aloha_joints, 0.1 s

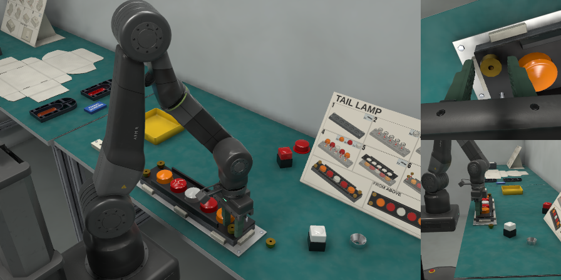R joints 25 24 120 0 36 167, 309 -185 60, 0 0 -100, 20 98 0, 40. Torso joints 410. Base. Camera -335 -735 902, 60 58 -55, 69 -73 -2
[0.431, 0.420, 2.088, 0.005, 0.632, 2.913, 0.37, 0.410, 0.000, 0.000, 0.000]

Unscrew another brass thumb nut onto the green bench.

[0.430, 0.435, 2.094, 0.005, 0.610, 2.914, 0.37, 0.411, 0.000, 0.000, 0.000]
